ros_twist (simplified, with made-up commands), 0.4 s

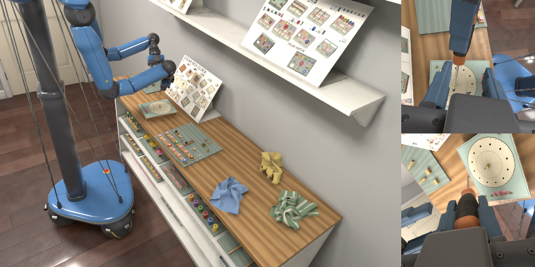R 466 9 1030, 2 60 -80, -16 -79 -59, 30. L 449 75 1057, 0 -67 -75, -100 0 0, 46. Base. Camera 117 -1449 1862, 31 73 -61, 94 -32 10

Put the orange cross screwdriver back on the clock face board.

right_twist: {linear: {x: -0.036, y: -0.015, z: 0.014}, angular: {x: 0.35, y: -0.25, z: 0.29}}
right_gripper: {position: 0.000}
left_twist: {linear: {x: 0.000, y: 0.000, z: 0.000}, angular: {x: 0.00, y: 0.00, z: 0.00}}
left_gripper: {position: 0.046}
cmd_vel: {linear: {x: 0.000, y: 0.000}, angular: {z: 0.000}}
